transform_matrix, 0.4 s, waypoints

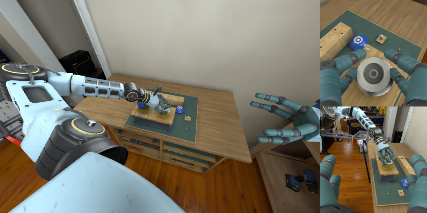R 444 -43 370, -30 94 -16, 95 32 8, 112, tips 19 -66 131, 19 66 131, -19 66 131, -19 -66 131. L 457 307 167, 66 -40 -64, -52 -85 0, 26, tips 19 23 130, 19 -19 129, -19 -34 131, -19 34 131. Camera 113 53 610, 52 45 -73, 65 -76 0
right matrix: -0.124 0.945 -0.302 0.444 0.133 0.318 0.939 -0.043 0.983 0.076 -0.165 0.370; gripper: 0.112; thumb: 0.019 -0.066 0.131; index: 0.019 0.066 0.131; middle: -0.019 0.066 0.131; ring: -0.019 -0.066 0.131
left matrix: 0.546 -0.520 0.657 0.457 -0.334 -0.854 -0.399 0.307 0.769 -0.001 -0.640 0.167; gripper: 0.026; thumb: 0.019 0.023 0.130; index: 0.019 -0.019 0.129; middle: -0.019 -0.034 0.131; ring: -0.019 0.034 0.131

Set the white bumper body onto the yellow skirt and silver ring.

right matrix: -0.124 0.945 -0.302 0.445 0.132 0.318 0.939 -0.043 0.983 0.076 -0.164 0.370
left matrix: 0.546 -0.521 0.656 0.458 -0.334 -0.853 -0.400 0.307 0.769 0.000 -0.640 0.164; gripper: 0.036; thumb: 0.019 0.031 0.131; index: 0.019 -0.028 0.131; middle: -0.019 -0.028 0.130; ring: -0.019 0.028 0.130
